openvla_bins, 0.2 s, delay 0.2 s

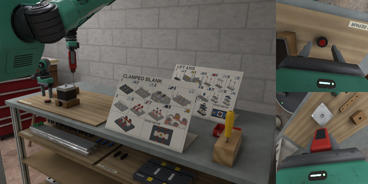R -405 -192 1370, -1 96 27, -41 -25 88, 42. L -603 23 1471, 0 96 28, -84 -16 52, 64. Base. Camera 490, 0 -96 -28

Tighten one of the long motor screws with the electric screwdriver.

128 123 127 128 128 128 66 128 128 128 128 128 128 148 128 128 128
